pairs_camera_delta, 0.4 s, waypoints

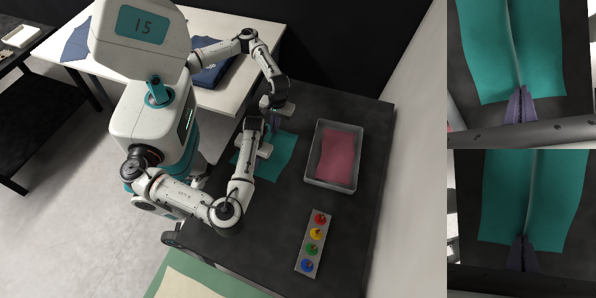R 118 70 1063, 9 54 83, 87 37 -33, 3. L 217 -82 1154, 9 55 83, -87 -36 34, 3. Base. Camera 945, -8 -55 -83

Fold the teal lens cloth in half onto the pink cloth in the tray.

R: position x=-4 y=-32 z=-48 rotation rx=-0.8 ry=-0.2 rz=+0.2 grip=+1 | L: position x=-5 y=-32 z=-47 rotation rx=+0.5 ry=-0.2 rz=+0.7 grip=+1 | base forward=+0 left=+0 turn_left=+0.0
